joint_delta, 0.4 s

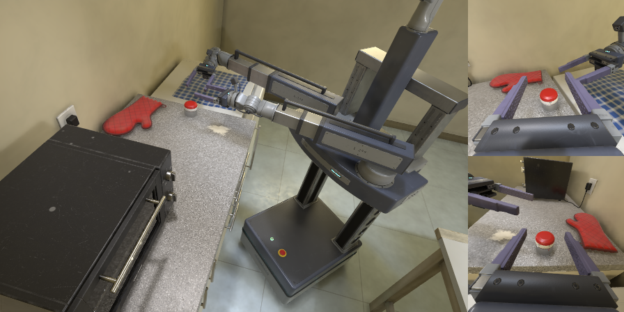R joints 69 91 108 74 -108 85, 445 -581 1027, 74 62 -26, 65 -76 0, 80. L joints -57 54 82 27 -7 152, 462 -485 1064, 50 -86 -11, -87 -50 -1, 80. Torso joints 600. Camera 965 468 1722, -44 -57 -69, -85 52 11

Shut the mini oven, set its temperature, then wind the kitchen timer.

R499500500490502497500 L500500500465490535500 T452
